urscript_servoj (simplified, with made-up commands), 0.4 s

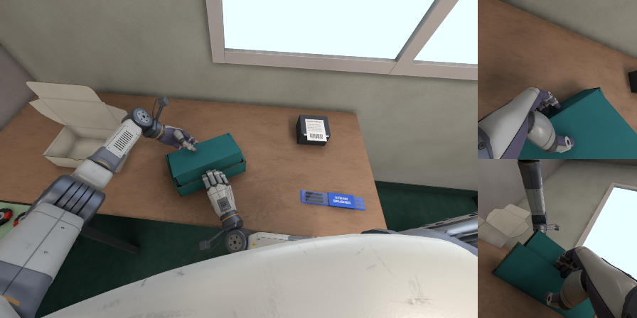R joints 6 18 -68 84 -99 -59 118, 453 7 59, 85 16 -50, 49 10 87, 51, tips 15 14 125, 21 79 125, 4 80 125, -13 81 121, -27 83 109. L joints 52 12 -53 39 85 -66 29, 613 34 77, -55 -67 -51, -75 12 65, 62, tips 19 -5 125, 21 -80 125, 5 -84 125, -12 -85 121, -27 -81 109. Torso joints 771. Base. Head -14 57. Camera 116 -17 719, 53 -13 -84, -24 -97 0
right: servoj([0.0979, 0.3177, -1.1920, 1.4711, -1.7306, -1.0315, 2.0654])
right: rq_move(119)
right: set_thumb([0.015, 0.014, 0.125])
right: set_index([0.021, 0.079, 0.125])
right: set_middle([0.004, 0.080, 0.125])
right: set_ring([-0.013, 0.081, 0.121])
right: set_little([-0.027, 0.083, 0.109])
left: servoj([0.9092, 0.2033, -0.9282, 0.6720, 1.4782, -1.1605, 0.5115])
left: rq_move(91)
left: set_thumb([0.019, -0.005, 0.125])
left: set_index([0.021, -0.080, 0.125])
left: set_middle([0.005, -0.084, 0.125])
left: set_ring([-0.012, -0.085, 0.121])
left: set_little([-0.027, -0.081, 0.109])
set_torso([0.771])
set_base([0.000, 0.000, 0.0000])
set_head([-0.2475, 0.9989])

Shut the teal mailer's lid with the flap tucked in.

right: servoj([0.0343, 0.3645, -1.1553, 1.6452, -1.6168, -0.9800, 1.8961])
right: rq_move(116)
right: set_thumb([0.015, 0.013, 0.124])
right: set_index([0.021, 0.082, 0.126])
right: set_ring([-0.012, 0.082, 0.121])
left: servoj([0.9037, 0.2019, -0.9297, 0.6704, 1.4755, -1.1544, 0.5084])
left: rq_move(131)
left: set_thumb([0.015, -0.015, 0.125])
left: set_index([0.021, -0.079, 0.125])
left: set_middle([0.004, -0.083, 0.125])
set_base([0.000, 0.000, 0.0003])
